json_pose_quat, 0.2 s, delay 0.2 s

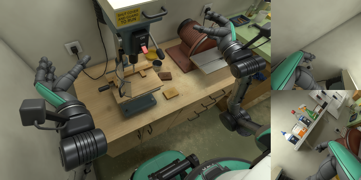R 514 -235 494, 91 41 2, 41 -91 -1, 87, tips 15 -4 124, 23 98 126, 6 98 125, -10 40 67, -21 39 60. L 488 249 529, 86 -50 3, -50 -85 17, 96, tips 15 12 123, 21 -106 124, 4 -106 125, -13 -107 122, -28 -104 102. Camera 196 189 771, 48 -22 -85, -43 -90 -1
{"right": {"position": [0.514, -0.235, 0.494], "rotation": [0.152, -0.684, -0.144, -0.698], "gripper": 0.087, "thumb": [0.015, -0.004, 0.124], "index": [0.023, 0.098, 0.126], "middle": [0.006, 0.098, 0.125], "ring": [-0.010, 0.040, 0.067], "little": [-0.021, 0.039, 0.060]}, "left": {"position": [0.488, 0.249, 0.529], "rotation": [0.245, 0.686, -0.124, 0.674], "gripper": 0.096, "thumb": [0.015, 0.012, 0.123], "index": [0.021, -0.106, 0.124], "middle": [0.004, -0.106, 0.125], "ring": [-0.013, -0.107, 0.122], "little": [-0.028, -0.104, 0.102]}}

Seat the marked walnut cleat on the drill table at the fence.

{"right": {"position": [0.535, -0.243, 0.413], "rotation": [0.148, -0.728, -0.226, -0.629], "gripper": 0.071, "thumb": [0.015, 0.006, 0.125], "index": [0.023, 0.093, 0.126], "middle": [0.006, 0.094, 0.125], "ring": [-0.010, 0.040, 0.065], "little": [-0.021, 0.039, 0.059]}, "left": {"position": [0.488, 0.249, 0.530]}}
